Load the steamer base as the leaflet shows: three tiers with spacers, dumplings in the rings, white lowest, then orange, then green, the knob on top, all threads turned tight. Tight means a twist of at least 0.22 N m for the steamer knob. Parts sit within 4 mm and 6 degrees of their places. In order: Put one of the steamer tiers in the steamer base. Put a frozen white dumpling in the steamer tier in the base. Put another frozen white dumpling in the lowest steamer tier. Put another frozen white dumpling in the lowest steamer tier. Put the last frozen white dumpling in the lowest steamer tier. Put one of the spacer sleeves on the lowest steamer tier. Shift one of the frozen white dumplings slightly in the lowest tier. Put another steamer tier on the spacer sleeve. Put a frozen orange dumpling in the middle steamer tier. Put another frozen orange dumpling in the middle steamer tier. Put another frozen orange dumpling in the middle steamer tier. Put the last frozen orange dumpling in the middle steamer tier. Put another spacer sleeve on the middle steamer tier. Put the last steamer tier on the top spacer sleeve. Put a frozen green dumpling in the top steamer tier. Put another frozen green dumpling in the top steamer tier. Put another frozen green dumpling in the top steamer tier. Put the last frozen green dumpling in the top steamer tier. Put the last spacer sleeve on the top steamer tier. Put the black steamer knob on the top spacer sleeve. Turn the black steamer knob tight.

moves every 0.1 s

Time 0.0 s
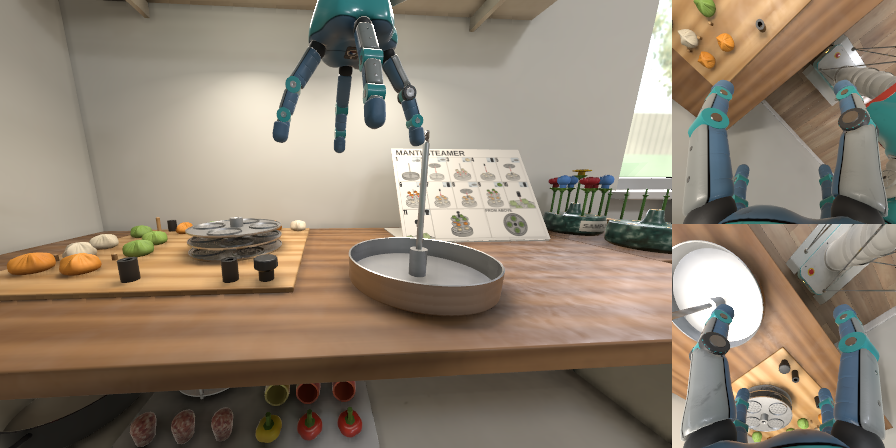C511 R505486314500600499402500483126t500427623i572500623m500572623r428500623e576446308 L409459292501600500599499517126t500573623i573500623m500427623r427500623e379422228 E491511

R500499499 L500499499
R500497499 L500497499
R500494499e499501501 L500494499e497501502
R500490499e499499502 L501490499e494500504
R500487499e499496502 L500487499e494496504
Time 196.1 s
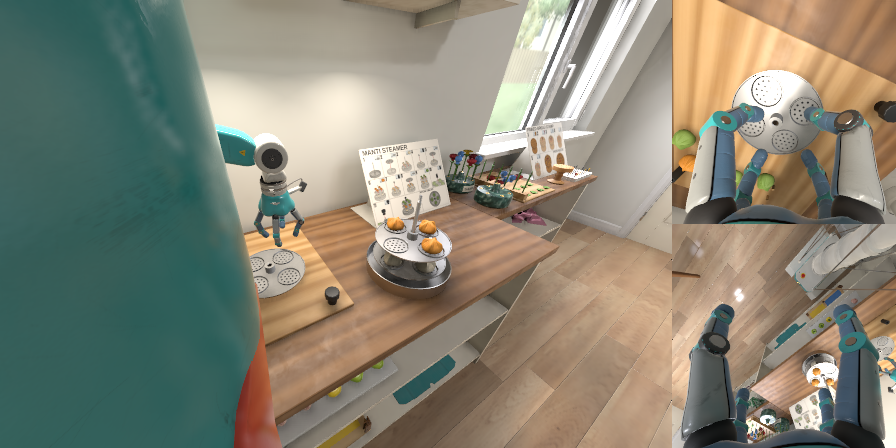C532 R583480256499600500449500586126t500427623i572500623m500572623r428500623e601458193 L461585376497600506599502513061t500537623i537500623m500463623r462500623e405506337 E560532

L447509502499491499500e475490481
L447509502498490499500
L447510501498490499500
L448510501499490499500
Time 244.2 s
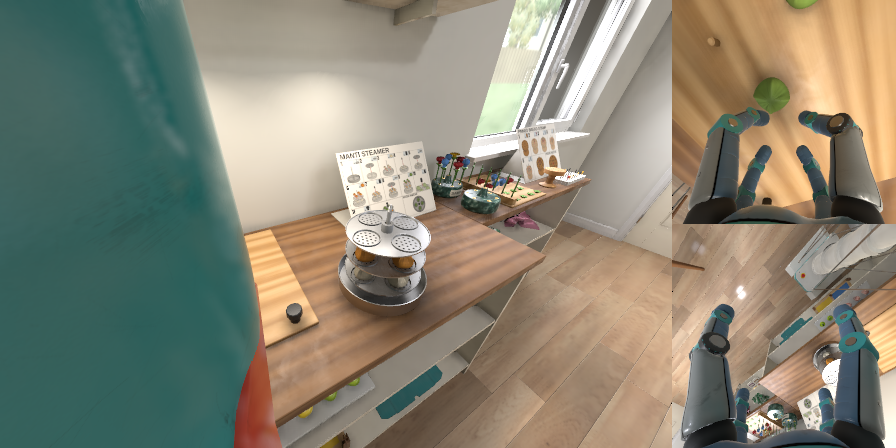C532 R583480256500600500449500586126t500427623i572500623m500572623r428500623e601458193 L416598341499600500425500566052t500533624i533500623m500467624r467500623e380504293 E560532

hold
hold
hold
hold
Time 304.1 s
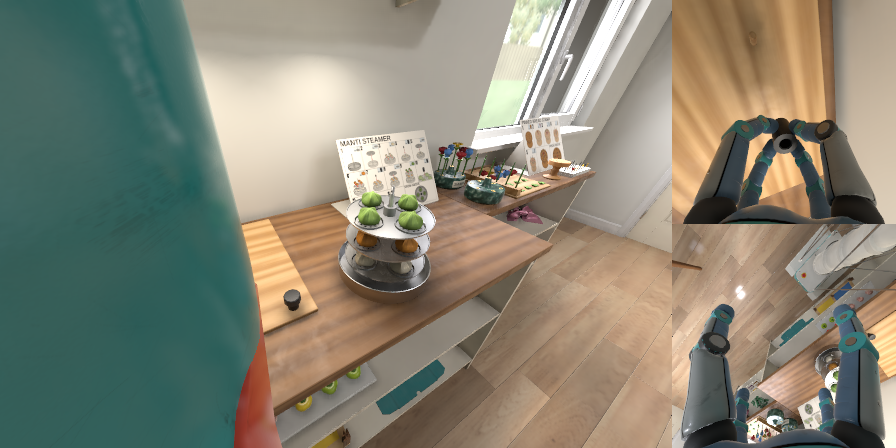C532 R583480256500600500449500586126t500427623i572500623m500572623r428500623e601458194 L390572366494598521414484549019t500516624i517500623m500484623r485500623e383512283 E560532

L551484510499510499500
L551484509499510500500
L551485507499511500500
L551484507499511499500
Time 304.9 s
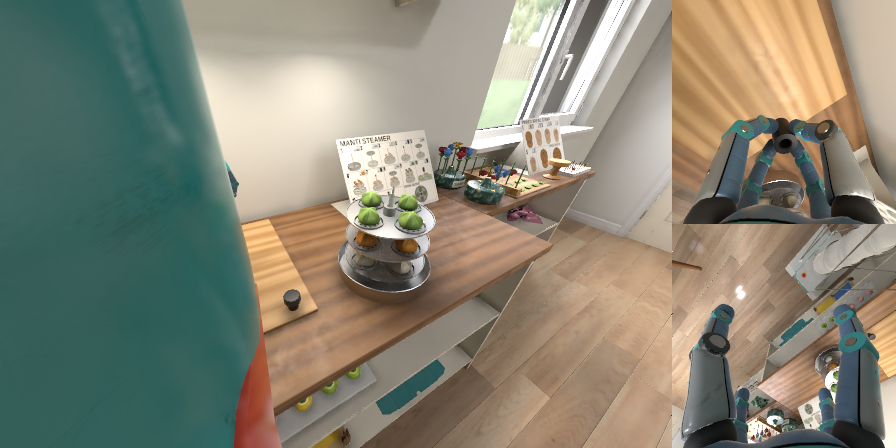C532 R583480256500600500449500586126t500427623i572500623m500572623r428500623e601458193 L435559372501598520434485574019t500516624i517500623m500484623r485500623e388513305 E560532

L552484502500510500500m501510496e516499537
L553484501499510499500i490499495m501510496
L552484500499510499500i490499495m501510496r506499497
L552484500500511499500i490499495m501510495r506499497
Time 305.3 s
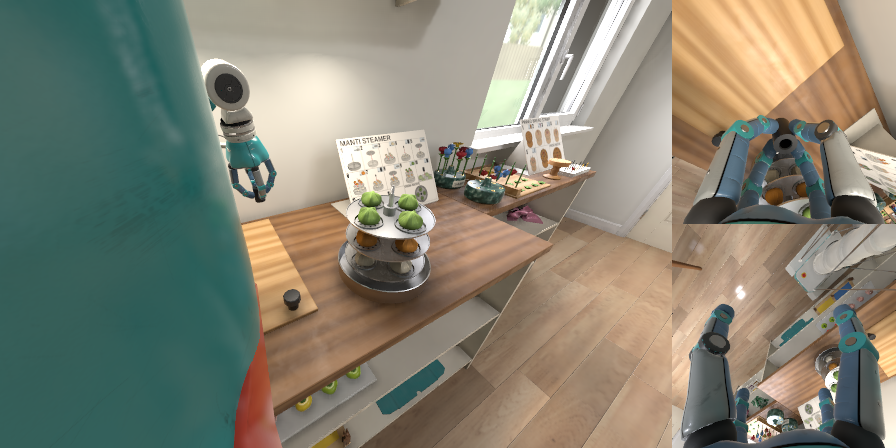C532 R583480256500600500449500586126t500427623i572500623m500572623r428500623e601458193 L458552373504598519446486583019t500517624i517500623m500484624r485500623e396513321 E560532

L552484499501511499500i490499496m501510496r506499497
L551484498501510499500i490499496m502510496r506499497
L551483497500510500500i490499496m502510496r506499497e531486538
L551483496500510500500i490499495m502510495r506499497e533482537
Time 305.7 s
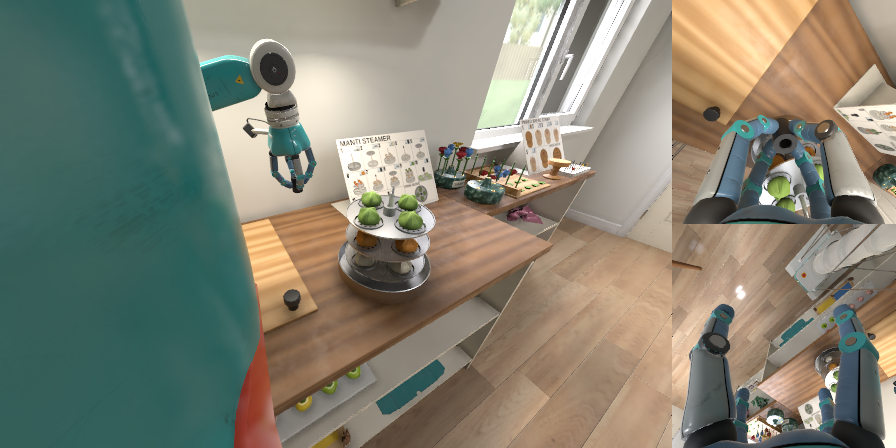C532 R583480256500600500449500586126t500427623i572500623m500572623r428500623e601458193 L481546372507598519460485590019t500516624i517500623m500484624r485500622e409511337 E560532

L551483496500510499500i490499495m502510495e537488532
L551484494500511499500i490499495m502510495e540492528
L551483494501511499500i490499496m502510496r506499498e542485528
L551483493501510499500i490499496m502510496r506499498e542485524
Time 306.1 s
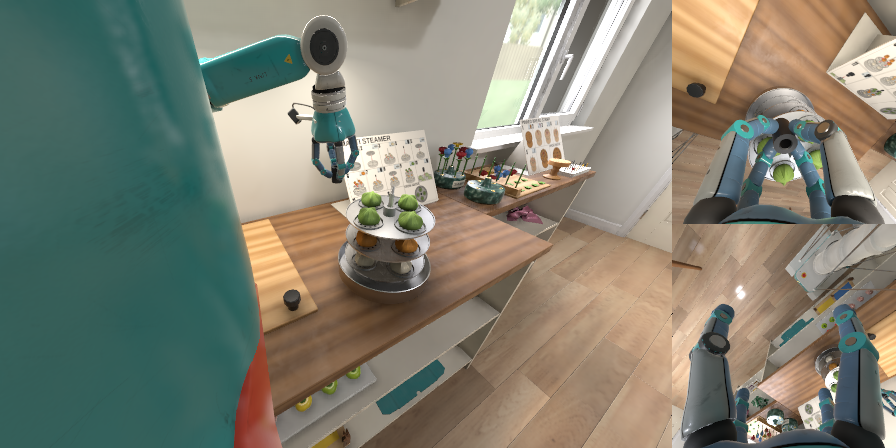C532 R583480256500600500449500586126t500427623i572500623m500572623r428500623e601458193 L504539370511598519474485595019t500517624i517500623m500484624r485500622e426505350 E560532

L551486491501510499500i490499496m502510496r506499498e545496517
L552489488501511499500i490499495m502510495r506499497e547497514
L549494486501510499500i490499495m502510495r506499497e544495511
L544497485501509498500i490499495m502510495r506499497
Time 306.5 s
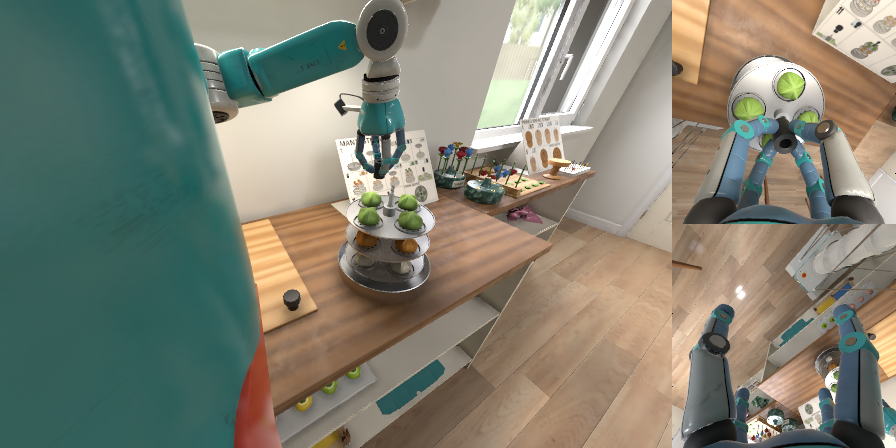C532 R583480256500600500449500586126t500427623i572500623m500572623r428500623e601458193 L526536365514597518489483598019t500517624i517500623m500484623r485500622e446502357 E560532

L534499486501508498500i490499496m502510496r506499498
L523500489501505499500i490499496m502510496r506499498
L512500494500503500500i490499496m502510496r506499498
L504500497i490499495m502510495r506499497
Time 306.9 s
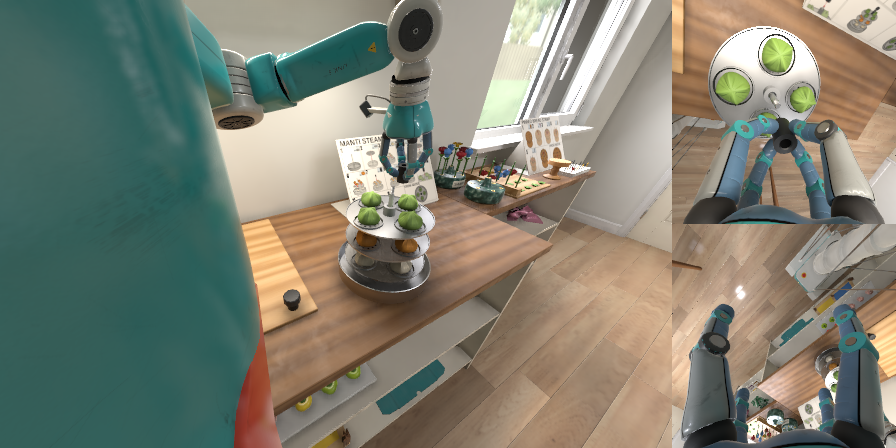C532 R583480256500600500449500586126t500427623i572500623m500572623r428500623e601458193 L535537361516597518496483598019t500517624i517500623m500484624r485500623e457504357 E560532

L500499499500500499500i490499495m502510495r506499497
Li490499495m502510495r506499497
Li490499495m502510495r506499497
Li490499495m502510495r506499497
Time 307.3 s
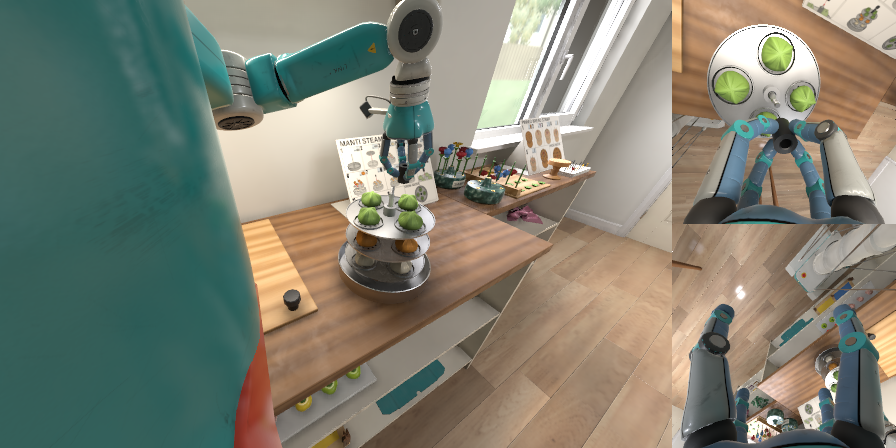C532 R583480256500600500449500586126t500427623i572500623m500572623r428500623e601458193 L535537361517597518495483598019t500517624i517500623m500484623r485500623e457504357 E560532

Li490499496m502510496r506499498
Li490499496m502510496r506499498
Li490499496m502510496r506499498
Li490499495m502510495r506499497
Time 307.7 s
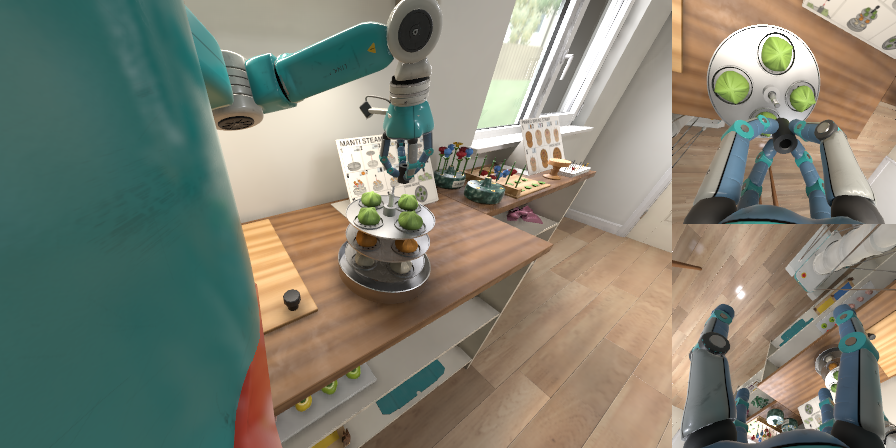C532 R583480256500600500449500586126t500427623i572500623m500572623r428500623e601458193 L535537361517597518495483598019t500517624i517500623m500484624r485500623e457504357 E560532

Li490499495m502510495r506499497
Li490499495m502510495r506499497
L499499500i490499496m502510496r506499498
L495502505499500502500i490499496m502510496r506499498
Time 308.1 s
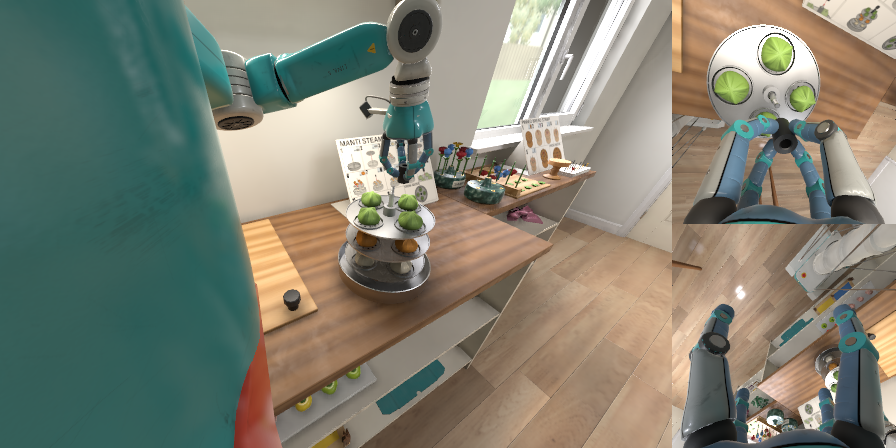C532 R583480256500600500449500586126t500427623i572500623m500572623r428500623e601458193 L535537361516597517495483598019t500517624i517500623m500484623r485500623e457504357 E560532

L490505510498500504500i490499496m502510496r506499498
L490507509t500494497i490499495m502510495r506499497
L494509506499500502500i490499495m502510495r506499497
L497511502i490499495m502510495r506499497
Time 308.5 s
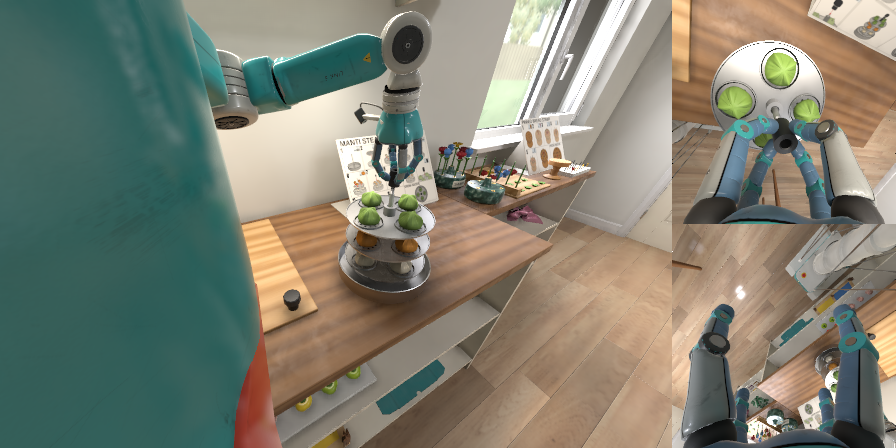C532 R583480256500600500449500586126t500427623i572500623m500572623r428500623e601458193 L532541365512598515496485599019t500517623i517500623m500484623r485500623e455504357 E560532

L499513500i490499496m502510496r506499498
L499519500i490499496m502510496r505499498
L499523500i490499496m502510496r506499498
L499521499i490499495m502510495r506499497
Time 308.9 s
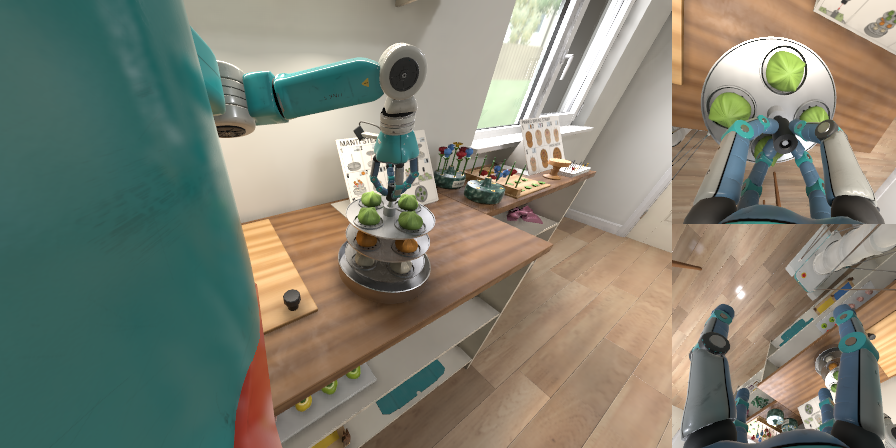C532 R583480256500600500449500586126t500427623i572500623m500572623r428500623e601458193 L532550365512598515496485599019t500517623i517500623m500484624r485500623e454507356 E560532

L499515499i490499495m502510495r506499497
L499508499i490499495m502510495r506499497
Li490499496m502510496r506499498
Li490499496m502509496r505499498
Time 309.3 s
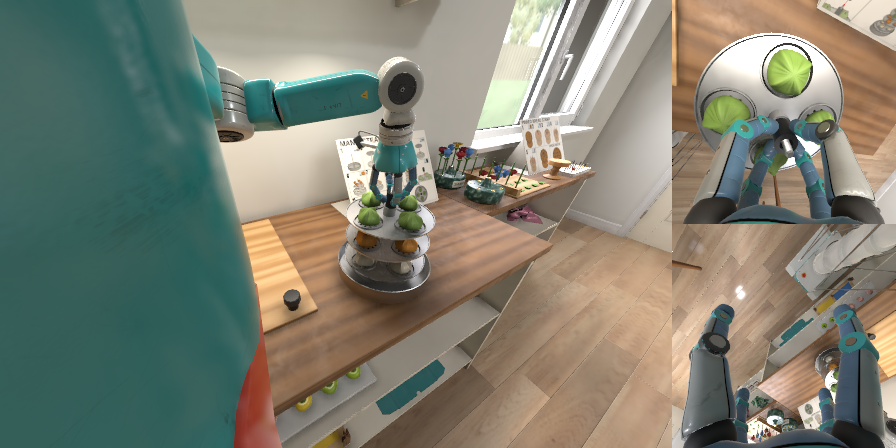C532 R583480256500600500449500586126t500427623i572500623m500572623r428500623e601458193 L532553365512598515496485599019t500517623i517500623m500484623r485500623e453509355 E560532

Li490499496m502509496r505499498
Lt500495498i493499497m502507497r504499498
Lt500498499i497500499m501503499r501500499
Lt500501500i501500500m500499500r499500500
Lt500502500i502500500m500498500r498500500
Lt500503500i503500500m500497500r497500500
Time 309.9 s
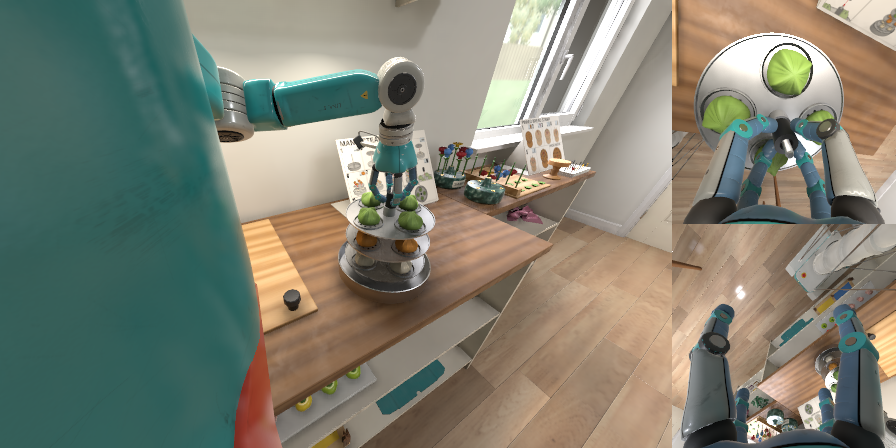C532 R583480256500600500449500586126t500427623i572500623m500572623r428500623e601458193 L532553365512598515496485599023t500519624i519500623m500482623r483500623e453509355 E560532

Lt500504500i504500500m500496500r496500500
Lt500510500i510500500m500489500r489500501
Li508500500
Lt500506499r492500500
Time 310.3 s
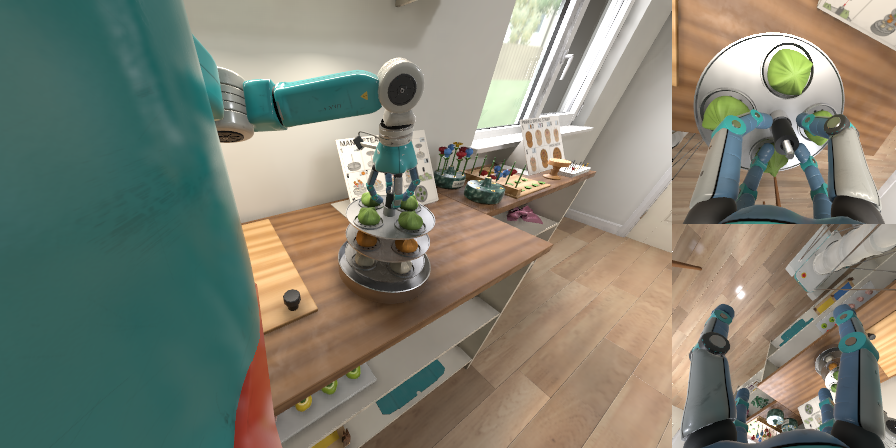C532 R583480256500600500449500586126t500427623i572500623m500572623r428500623e601458193 L532553365512598515496485599041t500528624i527500623m500473623r474500624e453509355 E560532

hold
Lm500499500
hold
L499495500
L499482500
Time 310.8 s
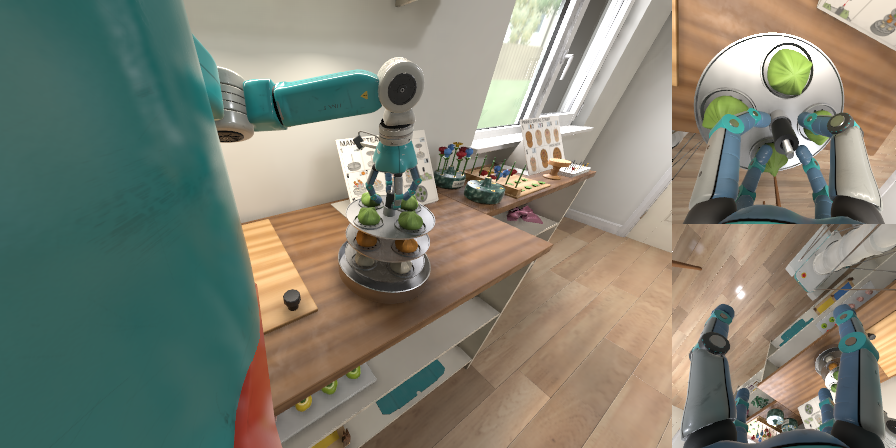C532 R583480256500600500449500586126t500427623i572500623m500572623r428500623e601458193 L532553365512598515496485599044t500529623i528500623m500471623r472500623e453509355 E560532

L497470498
L483474491499499500500
L468485484498498501500
L457500479497498502500
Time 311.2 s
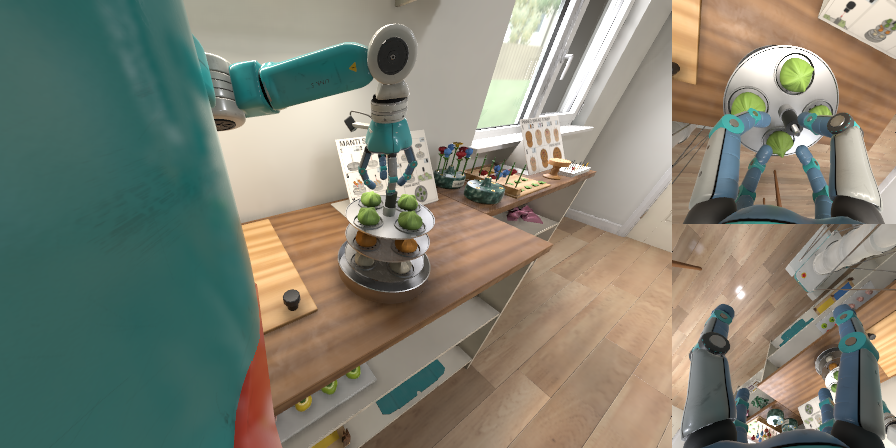C532 R583480256499600500449500586126t500427623i572500623m500572623r428500623e601458193 L525543362512598514495486599044t500529623i528500623m500471623r471500623e447504357 E560532

L453510476497498502500
L452515475496497502500e456499489
L454515474496497502500
L455514473497498503500
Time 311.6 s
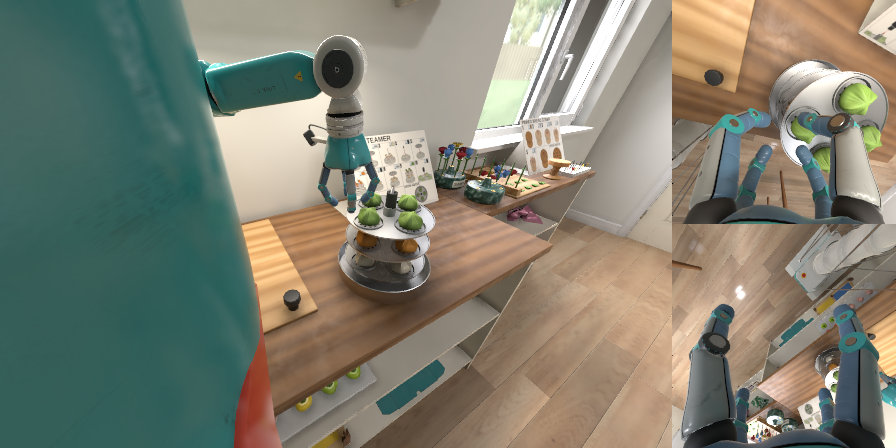C532 R583480256499600500449500586126t500427623i572500623m500572623r428500623e601458193 L505549351508599510491491599044t500529623i528500623m500471623r471500623e429503352 E560532

L455515472497498503500
L456517471497497502500
L460520472497497502500
L467530477496497502500
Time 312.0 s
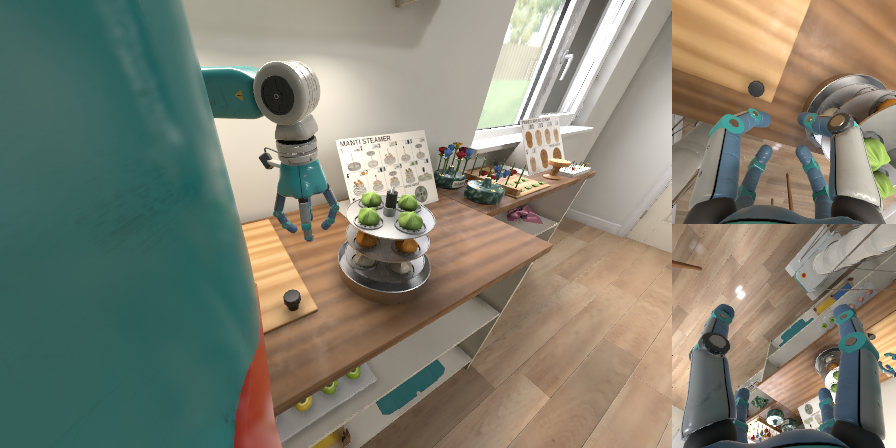C532 R583480256499600500449500586126t500427623i572500623m500572623r428500623e601458193 L486557339505600506488494599044t500529623i528500623m500471623r471500623e412500345 E560532

L475540483496497503500
L483546489497498503500
L490546494498498502500
L494537496498498501500
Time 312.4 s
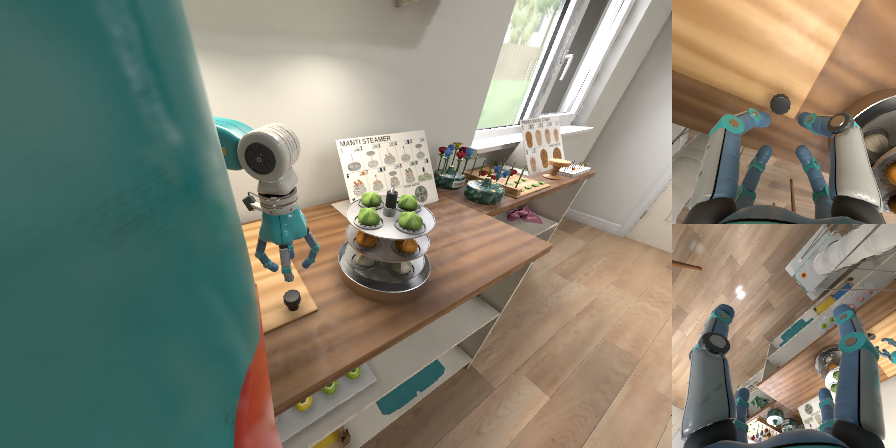C532 R583480256499600500449500586126t500427623i572500623m500572623r428500623e601458193 L478577333501600501484499599044t500529623i528500623m500471623r471500623e407508337 E560532

L496525497499499501500
L498513499
L499504500
L499500500500499500500
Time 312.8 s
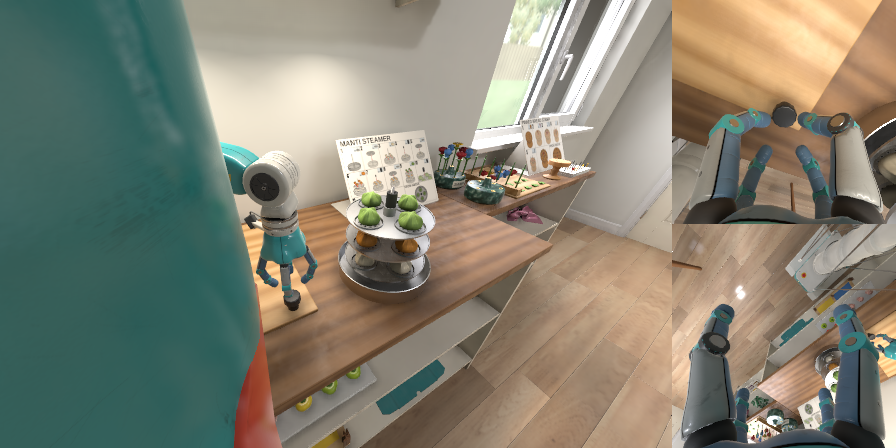C532 R583480256500600500449500586126t500427623i572500623m500572623r428500623e601458193 L478584333500600500483500599044t500529623i528500623m500471623r471500623e408511335 E560532

hold
hold
L500509501t500504500i505500500m500495500r495500500
L500519502
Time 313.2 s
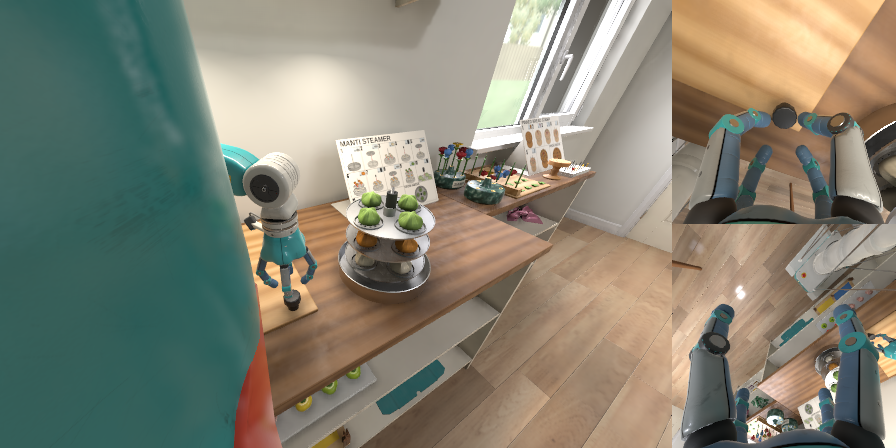C532 R583480256500600500449500586126t500427623i572500623m500572623r428500623e601458193 L477586333500600500482500598045t500530623i529500623m500471623r471500623e408512335 E560532

L500522501499500500500r496500500
L500521500
L500517500
L499514500
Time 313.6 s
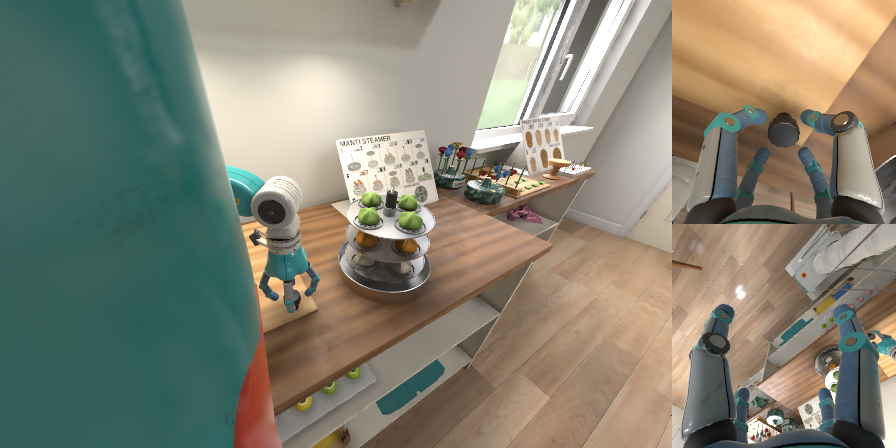C532 R583480256500600500449500586126t500427623i572500623m500572623r428500623e601458193 L478595333500600499482501598053t500533623i533500623m500467623r467500623e409517332 E560532

L499508500
hold
hold
Lt500497500i496500500m500505500r504500500
Lt500496500i495500500m500506500r505500500
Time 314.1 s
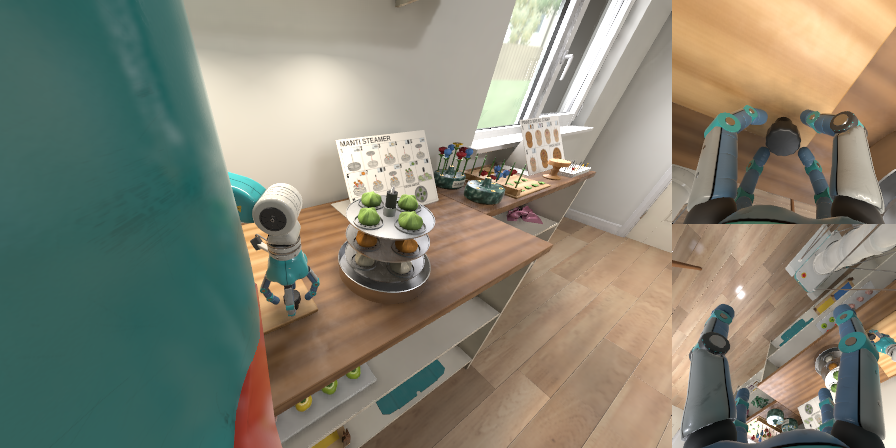C532 R583480256500600500449500586126t500427623i572500623m500572623r428500623e601458193 L477597333500600499482501598050t500532623i532500623m500468624r468500623e410518331 E560532

Lt500496500i495500500
Lt500496500i495500500m500506500r505500500
Lt500496500i495500500m500506500r505500500
Lt500496500i495500500m500506500r505500500
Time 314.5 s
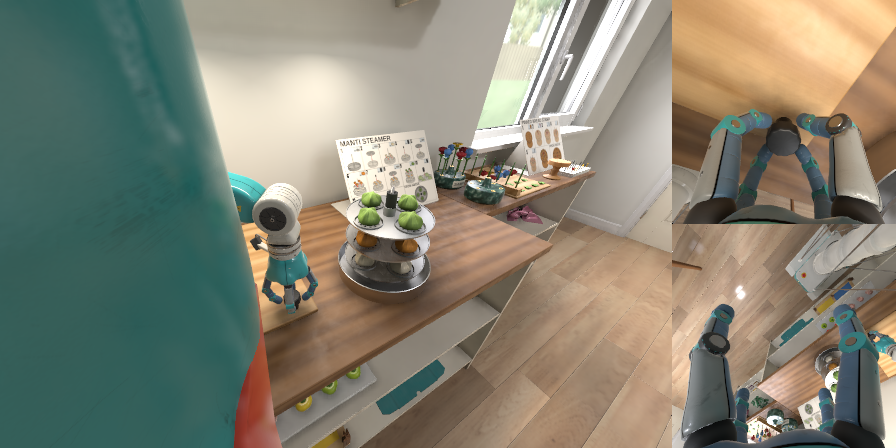C532 R583480256500600500449500586126t500427623i572500623m500572623r428500623e601458193 L477597333500600499482501598038t500526623i526500623m500475624r474500623e410518331 E560532

Lt500496500i495500500m500506499r505500500
Lt500496500i495500500m500506499r505500500
Lt500496500i495500500m500506500r505500500
Lt500499500i497500499m500503499r502500499
Lt500496498i492500496m500508496r507500497
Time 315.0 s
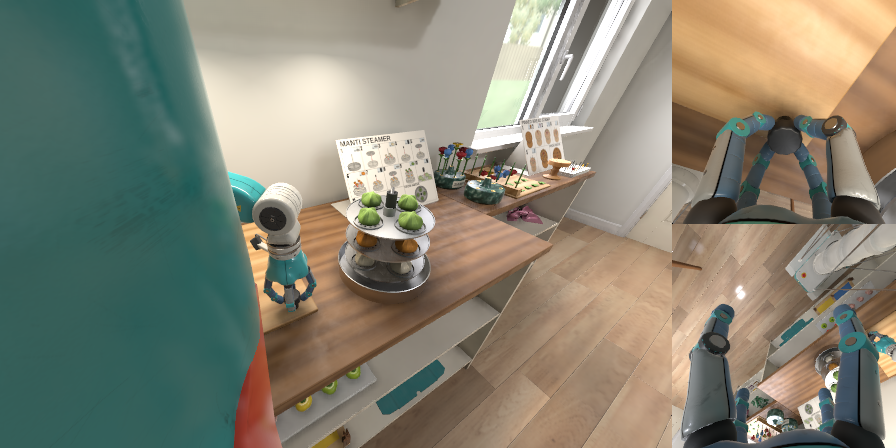C532 R583480256500600500449500586126t500427623i572500623m500572623r428500623e601458193 L477597333500600499482501598032t500524623i523500624m500478624r477500624e410518332 E560532

Lt500492496i487500494m500513493r512500494
L500497500t500491496i486500494m500514494r514500494
L500484500i487500495
L501469500500499500500r512500495
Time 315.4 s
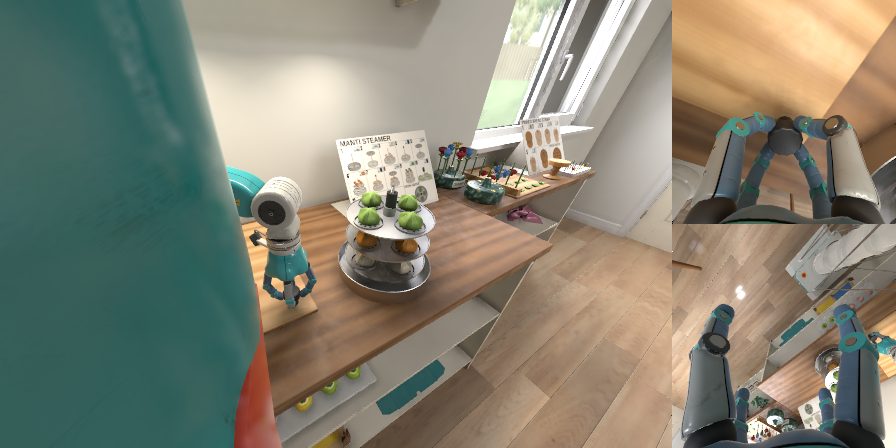C532 R583480256500600500449500586126t500427623i572500623m500572623r428500623e601458193 L477593333500600499482501598030t500523623i522500623m500479623r478500623e409517332 E560532

L506459504500496500500
L513455510500493500500
L521458516500489500500
L526461520500487500500
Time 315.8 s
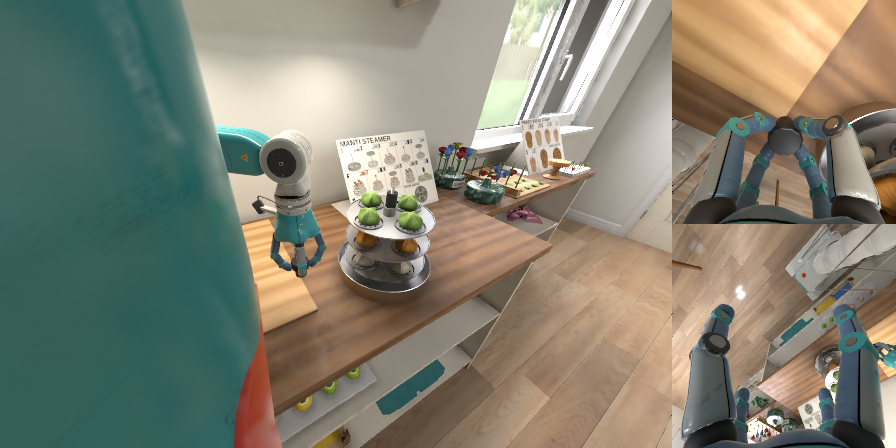C532 R583480256500600500449500586126t500427623i572500623m500572623r428500623e601458193 L484575339500600500469500595030t500523623i522500623m500479623r478500623e411512338 E560532

L528462521500486500500e526498519
L529463520500485500500
L530463519500485500500
L531463518500485500500e533492520
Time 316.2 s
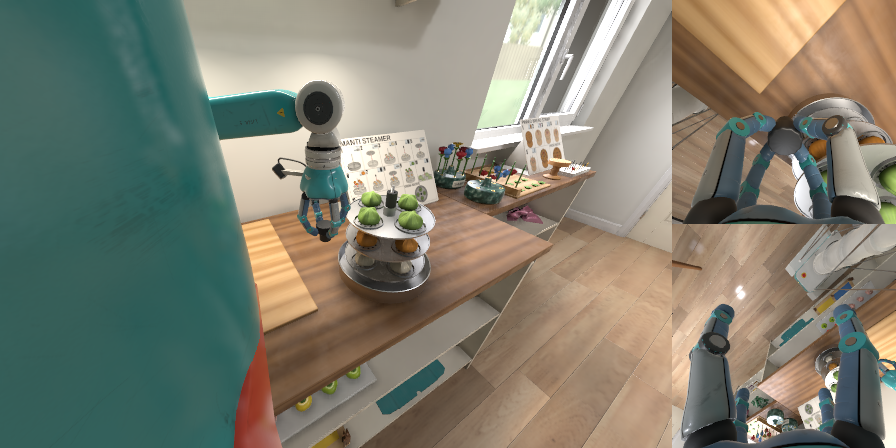C532 R583480256500600500449500586126t500427623i572500623m500572623r428500623e601458193 L497559347500600499449501586030t500523623i522500623m500479623r478500623e423512346 E560532

L532463517500485500500e534478525
L532464515500485500500e534474524
L533464514500485500500e535474521
L534464514500485500500e536475518
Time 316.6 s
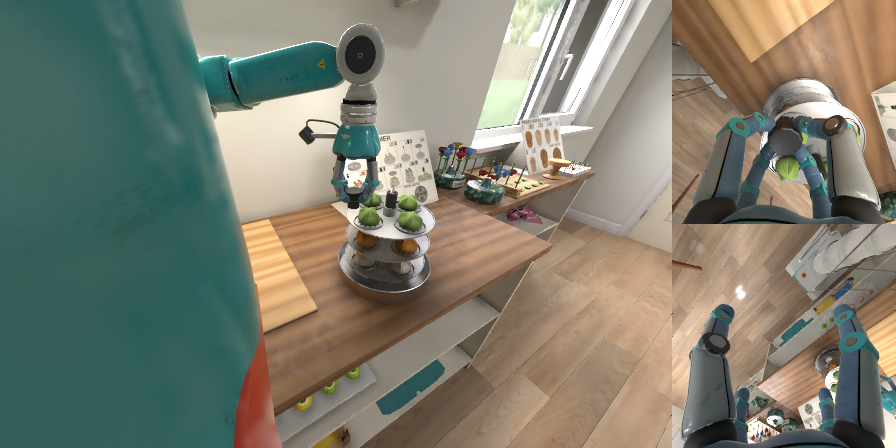C532 R583480256500600500449500586126t500427623i572500623m500572623r428500623e601458193 L512544354500600499431500573030t500523623i522500623m500480623r478500623e438502356 E560532

L537468516501485500500e538479514
L539475517500485500500e540482510
L539485519500485499500e538488506
L537493519501487499500e537498501
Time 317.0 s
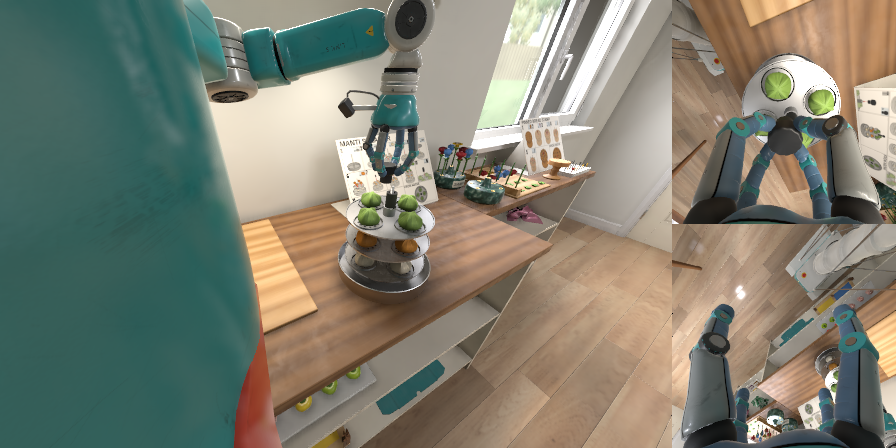C532 R583480256500600500449500586126t500427623i572500623m500572623r428500623e601458193 L529535362500600499417500555030t500523623i522500623m500480623r478500623e455494361 E560532

L530498516501490499500
L521499511500493500500
L510500506500496500500
L503499502
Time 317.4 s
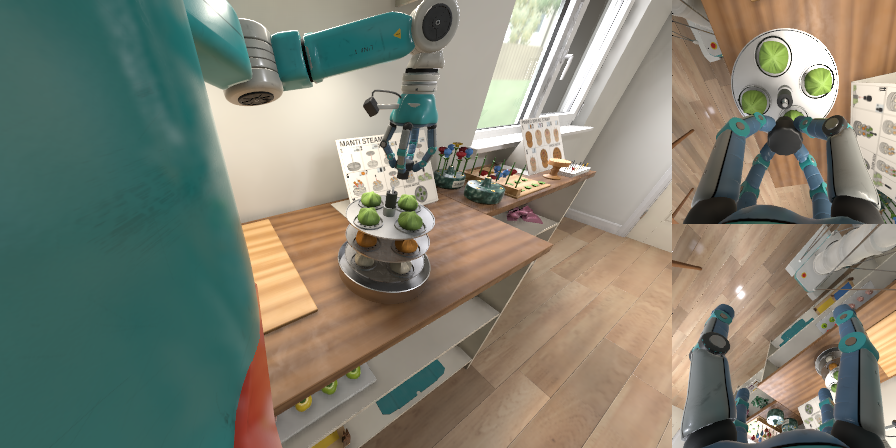C532 R583480256500600500449500586126t500427623i572500623m500572623r428500623e601458193 L537536367500600499412500547030t500523623i522500623m500480623r478500623e466495360 E560532

L500499500
hold
hold
hold
